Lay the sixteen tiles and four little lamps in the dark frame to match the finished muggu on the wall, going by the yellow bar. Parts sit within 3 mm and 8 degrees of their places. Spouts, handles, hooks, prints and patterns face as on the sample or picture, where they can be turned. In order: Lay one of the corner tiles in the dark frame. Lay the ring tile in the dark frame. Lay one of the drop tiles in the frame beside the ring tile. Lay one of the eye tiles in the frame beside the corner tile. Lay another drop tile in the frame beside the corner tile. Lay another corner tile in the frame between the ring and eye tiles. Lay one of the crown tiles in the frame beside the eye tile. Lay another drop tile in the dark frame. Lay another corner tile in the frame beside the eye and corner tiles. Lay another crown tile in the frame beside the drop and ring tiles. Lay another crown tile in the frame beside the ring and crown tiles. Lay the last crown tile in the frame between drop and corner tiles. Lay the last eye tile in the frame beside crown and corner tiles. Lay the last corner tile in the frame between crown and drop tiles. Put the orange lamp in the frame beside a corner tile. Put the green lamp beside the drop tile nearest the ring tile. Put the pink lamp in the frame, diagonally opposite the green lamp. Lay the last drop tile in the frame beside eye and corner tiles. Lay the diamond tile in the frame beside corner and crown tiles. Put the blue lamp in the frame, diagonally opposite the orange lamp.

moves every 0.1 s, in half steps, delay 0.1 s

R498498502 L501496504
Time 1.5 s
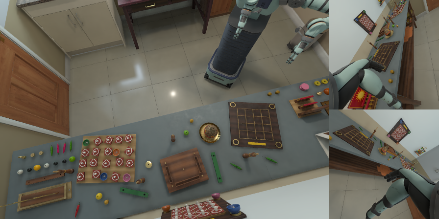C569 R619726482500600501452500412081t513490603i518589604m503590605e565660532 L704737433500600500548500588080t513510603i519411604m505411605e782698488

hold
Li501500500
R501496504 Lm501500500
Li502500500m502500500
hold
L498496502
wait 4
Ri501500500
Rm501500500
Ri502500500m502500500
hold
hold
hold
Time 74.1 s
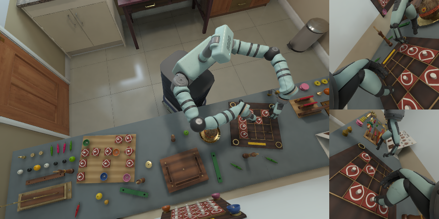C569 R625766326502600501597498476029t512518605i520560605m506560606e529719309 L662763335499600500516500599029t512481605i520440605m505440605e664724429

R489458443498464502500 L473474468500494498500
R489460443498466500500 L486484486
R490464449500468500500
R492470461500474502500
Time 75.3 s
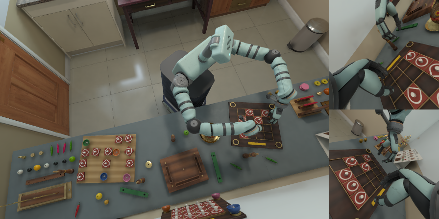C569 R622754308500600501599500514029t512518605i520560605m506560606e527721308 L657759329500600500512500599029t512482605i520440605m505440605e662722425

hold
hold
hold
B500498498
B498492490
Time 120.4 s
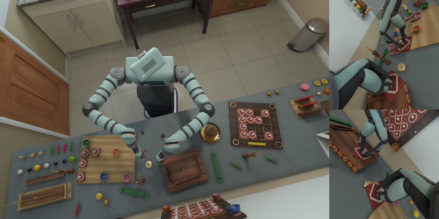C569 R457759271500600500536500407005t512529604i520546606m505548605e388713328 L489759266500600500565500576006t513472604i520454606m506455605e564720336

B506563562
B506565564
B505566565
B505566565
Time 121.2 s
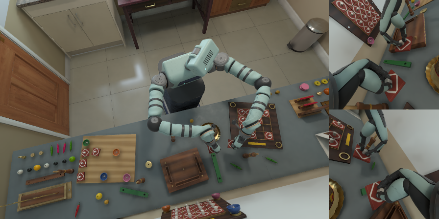C569 R574759284499600500568500427005t512529604i520546606m505548605e488713310 L606759291499600499533501595006t513472604i520453606m506455605e648720383

B504541541
B503533533
B503524524
B502514514
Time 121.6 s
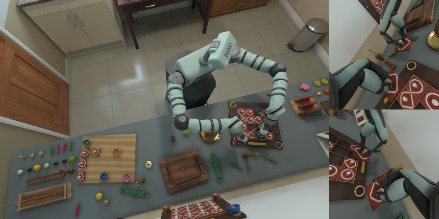C569 R608759296499600500576500436005t512529604i520546606m505548605e515713312 L638759308500600499521501598006t513472604i520453606m506455605e667719401

hold
hold
hold
hold
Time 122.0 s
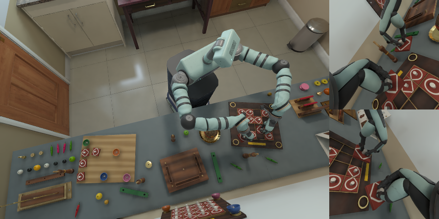C569 R611759298500600500577500437005t512529604i520546606m505548605e518713312 L642759309500600500520500598006t513472604i520453606m506455605e669720403

hold
hold
Rt503508497i499495498m500496498
hold
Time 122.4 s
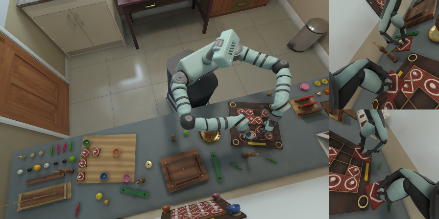C569 R612759298500600500577500437005t512529604i520546606m505548605e518713312 L642759310500600500520501598006t513472604i520453606m506455605e669720403

hold
hold
L520504509
L541512518498500500500
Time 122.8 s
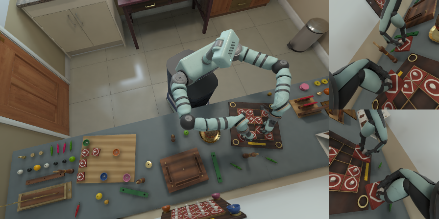C569 R611759298500600500577500437005t514529604i521546606m505548605e518713312 L642759310500600500520500598006t513472604i520453606m506455605e669720404

L564522525498498502500t500492497i499505498
L579530531498498502500
L584536532496498503500
Rt500508498 L579546531
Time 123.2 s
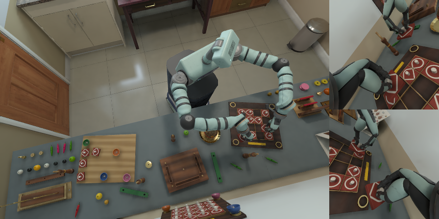C569 R611759298500600500577500437005t514529604i521546606m505548605e518713312 L658765315498600498519502598005t513472604i520454606m506455605e675726412

L562560525498498500500
L543570518498498500500
L520560509
L505544503
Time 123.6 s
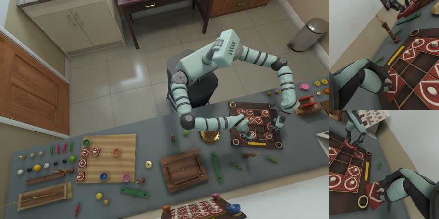C569 R611759298500600500577500437005t513529604i521546606m505548605e518713312 L670779319497600496518504598005t512472604i520454606m506455605e677734417

L498522502
hold
hold
hold
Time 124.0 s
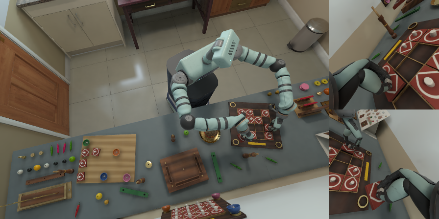C569 R611759298500600500577500437005t513529604i521546606m505548605e518713312 L670784319497600496518504598005t512472604i520454606m506455605e677736417

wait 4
L496496501
L494496501
hold
hold
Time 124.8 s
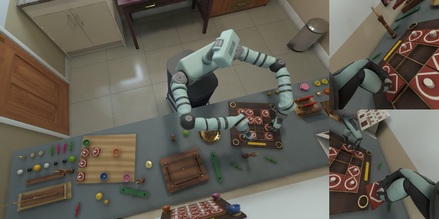C569 R611759298500600500577500437005t513529604i521546606m505548605e518713312 L670784319497600496518504598005t512472604i520454606m506455605e677736417

hold
L496500503496502499500
L496504501491502497500e500504502
L496508501
L496510503
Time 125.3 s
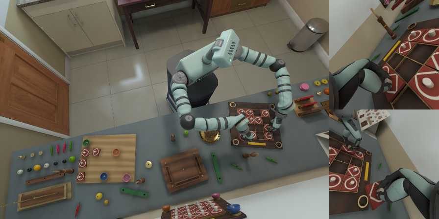C569 R611759298500600500577500437005t513529604i521546606m505548605e518713312 L670785319498600493518507598005t512472604i520454606m506455605e677736418

L496508503
hold
L496500503500502500500
Lt502492498
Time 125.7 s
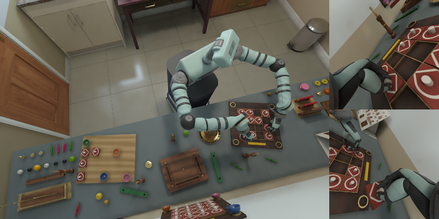C569 R612759298500600500577500437005t513529604i521546606m505548605e518713312 L670787319498600493519508598005t512472604i520454605m506454606e677737418

hold
L496498501
hold
L496494503
L496490503500498500500
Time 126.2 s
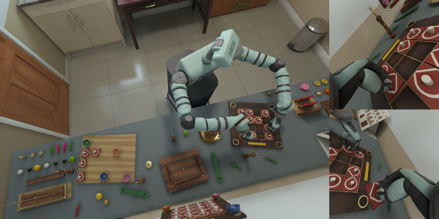C569 R611759298500600500577500437005t513529604i521546606m505548605e518713312 L670787319498600493519508598005t512472604i520454606m506454606e677737418

L496490503
hold
L498498502
L498502500
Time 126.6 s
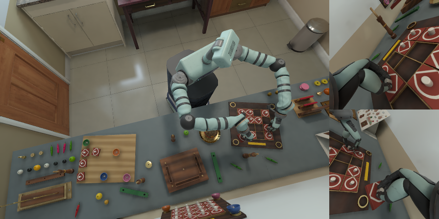C569 R611759298500600500577500437005t513529604i521546606m505548605e518713312 L670786319498600493518508598005t513472604i520454606m506454606e677736418

L496502501
L496500503
hold
hold
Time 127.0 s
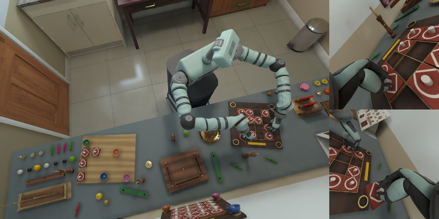C569 R612759298500600500577500437005t513529604i521546606m505548605e518713312 L670787319498600493518508598005t512472604i520454606m506454606e677737418

L496494501
L496490501500498500500
L496490503
L498494502
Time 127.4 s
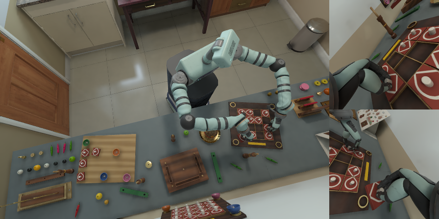C569 R611759298500600500577500437005t513529604i521546606m505548605e518713312 L670786319498600493517508598005t513472604i520454606m506454606e677736418

L498500502
L498502502
Rt502509498i499496499 L498502500
Lt503492498m499504498
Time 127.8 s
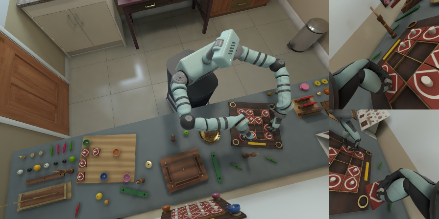C569 R611759298500600500577500437005t513529604i521546606m505548605e518713312 L670787319498600493517508598005t512472604i520454606m506454606e677737418

hold
Rt501505498m500497499
hold
hold
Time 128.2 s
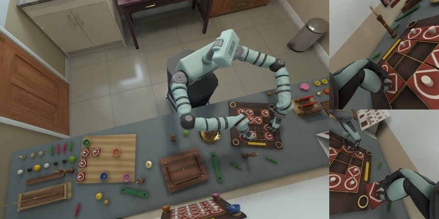C569 R611759298500600500577500437006t514529604i521546606m506548605e518713312 L670787319498600493517508598005t513472604i520454606m505455605e677737418

R514506514500508498500t501506498i499497499 L494494503501500492500
R533518529500518498500 L494490503500498484500
R551528545497528496500 L494486501500498484500
R563536557497534494500 L494482503500498488500
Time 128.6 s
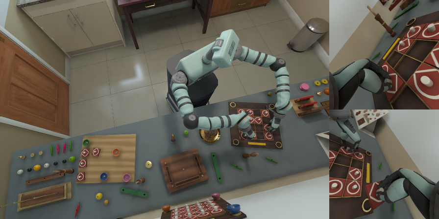C569 R618763303501600499569499427006t514529604i521546606m506548605e527713314 L670785319507599493517506598005t513472604i520454606m505455605e677734418

R568538561499536494500 L496486503499500492500
R565536555499534494500t501507498i499496498
R551530545499528496500t501508498i498495498 Lt500492498m500502499
R533518531499520496500
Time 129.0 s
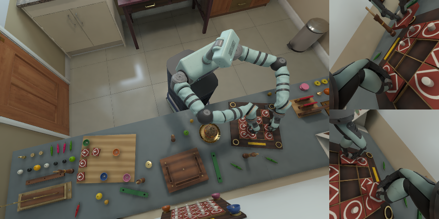C569 R633772315504600498549496413005t514529604i521546606m506548605e546715322 L670784319510599492517506598005t514472604i520453606m505455605e677733418

R515506516m499496499
R501500506
hold
hold
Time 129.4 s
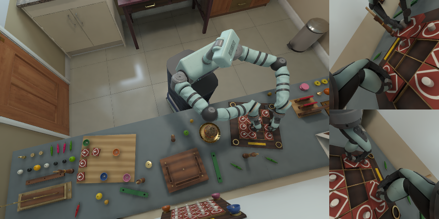C569 R635773317505600498545496411005t514529604i520546606m505547605e549716324 L670784319510599492517506598005t513472604i520453606m505455605e677733418

hold
L500498502503506506500
L500498500506512511500
L500500500504512512500
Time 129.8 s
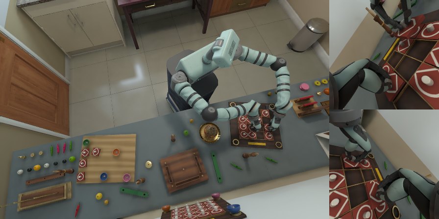C569 R635773317505600498545496411005t514529604i520546606m505547605e549716324 L670785319506600494522505598005t513472604i520453606m505455605e677734417

L498502500501506508500
L498506500
Rt500508497m500497498 L498508502
L496506503
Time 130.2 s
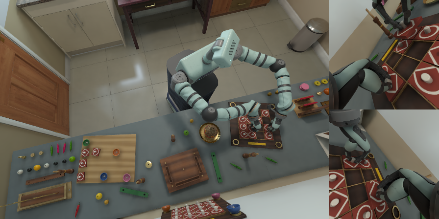C569 R635773317505600498545496411005t513529604i520546606m505547605e549716324 L670786319502600495524505597005t513472604i520453606m505455605e677736417

hold
hold
hold
R512496512500502500500 L498498500t500496499i500503499m500501499
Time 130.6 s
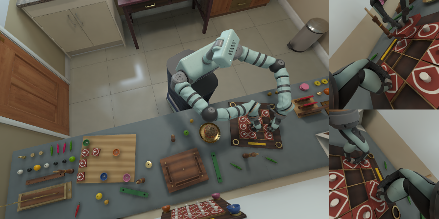C569 R635773317505600498545496411005t513529604i520546606m505548605e549716324 L670787319502600495524505597005t513472604i520453606m505455605e677737417

R526502522 Lt500499500i500501500m500501500
R526524524500502498500 Lt500501500i500499500m500499500
R519546519500502498500 L496494503t500502500i499498500m500498500
R507546509500502498500 L496476501t500502500i500498500m500497500
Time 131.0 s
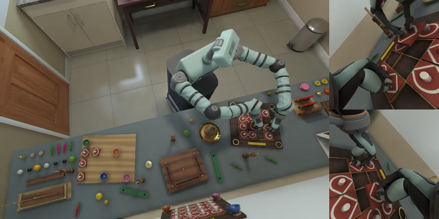C569 R641779321505600498544496410005t513529604i520546606m505548605e555720328 L670787319502600495524505597008t513474605i520452606m505453605e677737417

R500534502 L496452501502500500500t500503500i500497500m500497500
R496516503 L493428507504492501500t500508500i500490500m500489500
L490410516504484501500t500508500i500489500m500488500
L486408526504480501500t500505500
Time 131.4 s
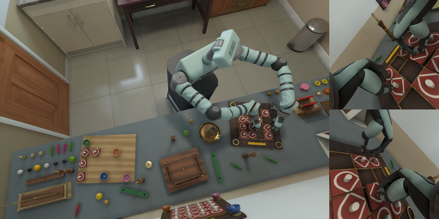C569 R641784322506600498543495410005t513529604i520546606m505548605e556723328 L669773321501600497518503598023t513480605i520444606m505444605e677729418

L485418535507480503500e503448520
Re505498503 L486438530505484503500e500458516
L487456522504490501500
Rt499508498 L492474513
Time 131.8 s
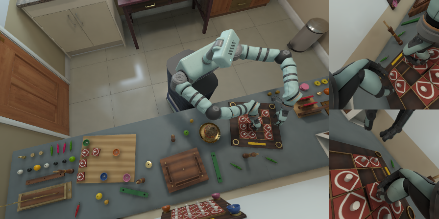C569 R641784322506600498543495410005t513529604i520546606m505548605e556722329 L667760327500600500506500600029t513482605i520440606m505440606e678719423

hold
L498496500500500500500
Rt500505499i499497499m500498499
R496496501
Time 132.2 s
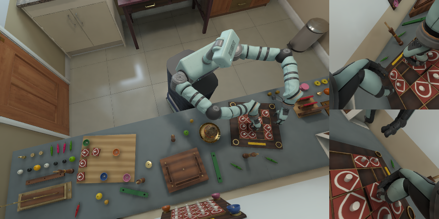C569 R641784322506600498543495410005t512529604i520546606m505548605e556722329 L667759327500600501506499600029t513482605i520440606m505440606e678719423

Rm500497499
Rt501506498 L496498501
R496496501
hold
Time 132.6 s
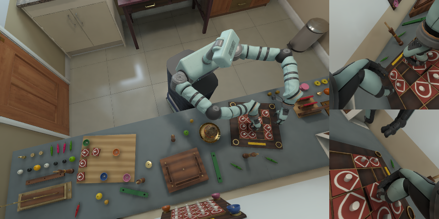C569 R641784321506600498543495410006t512529604i520546606m505548605e556722329 L667759327500600501506499600029t513482605i520440606m505440606e678719423

hold
R498500502498502502500
R498504502499504504500
R498508502
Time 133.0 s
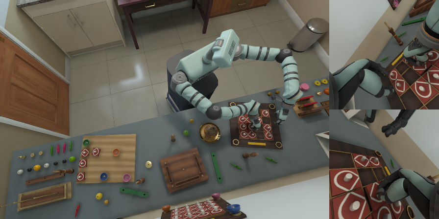C569 R641785322504600497542495409006t512529604i520546606m505548605e557722330 L666759327500600501506499600029t513482605i520440606m505440606e678719423

R496510501500502500500
R496506501
R496502501
hold
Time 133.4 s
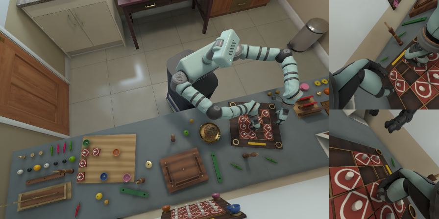C569 R641787322504600497541496409006t512529604i520546606m505548605e558724330 L666759327500600501506499600029t513482605i520440606m505440606e678719423

hold
hold
R498498502t501503499i500498499m500498499
R498500502t500499500i500499500m500499500
Ri500501500m500501500
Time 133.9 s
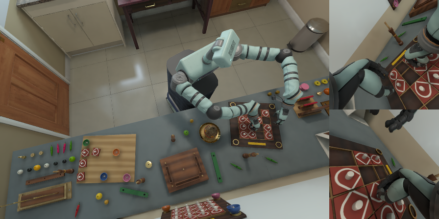C569 R641787322504600497541496409006t512529604i520546606m505548605e558724330 L667759327500600501506499600029t513482605i520440606m505440606e678719423

R496492501t500499500i500502500m500502500
R496472501t500498500i500503500m500503500
R493448497500496500500t500497500i500503500m500503500
R477430481500486502500t500492500i499511500m500508500
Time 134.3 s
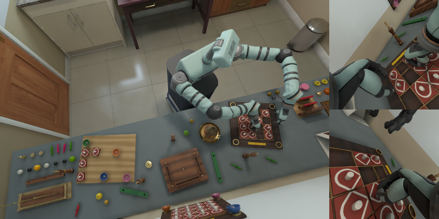C569 R641784322504600497542496409010t512527604i520549606m505550605e557721329 L667759327500600501506499600029t513482605i520440606m505440606e678719423

R458424462500476502500t501492500i499512500m500509500
R441438444500470502500t501494500i500509500
R429458430501470504500 L496496501
R424470424503470504500
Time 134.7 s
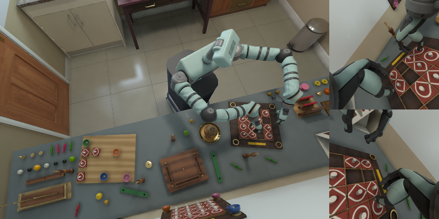C569 R631770312503600497558496418028t512519604i520560606m505559605e540715319 L666759327500600501506499600030t513482605i520440606m505440606e678719423

R422476425503470504500m501501500
R424478426501472504500e417506472
R429480432500472502500e426504481
R443484446502478502500e444508488
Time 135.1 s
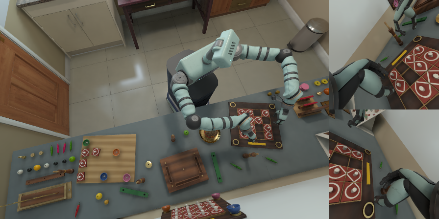C569 R615765295501600499574499433029t512518604i520560606m506560605e519716312 L666759327500600501506499600029t513482605i520440606m505440606e678719423

R460488462502484502500e467512493
R479494481
hold
R498496502
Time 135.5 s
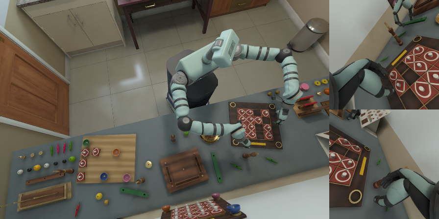C569 R608764288500600500581500441030t512518604i520560606m506560605e514717311 L666759327500600501506499600029t513482605i520440606m505440606e678719423

hold
hold
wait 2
R500498502
hold
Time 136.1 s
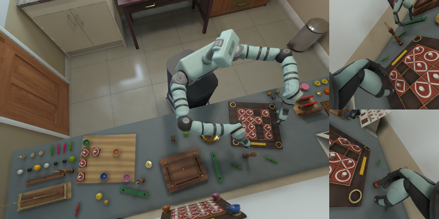C569 R608764288500600500581500441030t512518604i520560606m506560605e514717311 L666759327500600501506499600029t513482605i520440606m505440606e678719423

hold
hold
B500498499
B499493495
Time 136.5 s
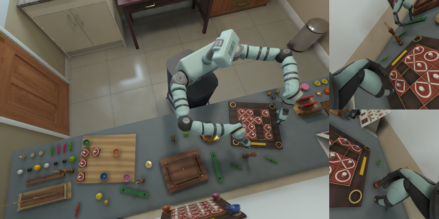C569 R608764288500600500580500441030t512518604i520560606m506560605e514717311 L666759327500600501506499600030t513482605i520440606m505440606e678719423

B499486490
B498479484
B497471479
B496464474
